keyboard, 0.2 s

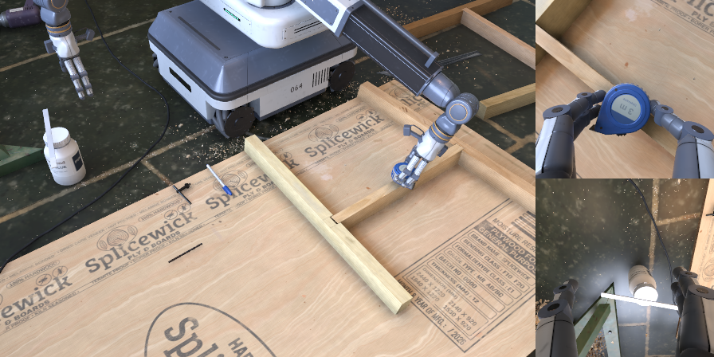R -531 873 1264, 0 100 0, 59 0 -81, 126, tips 0 -75 146, 12 74 147, -12 74 147. L 370 1044 1074, -42 91 3, 32 12 94, 58, tips 0 40 145, 12 -32 146, -12 -38 146. Camera 1139, 0 70 71, 100 0 0

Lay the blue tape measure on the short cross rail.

L> f4 x15
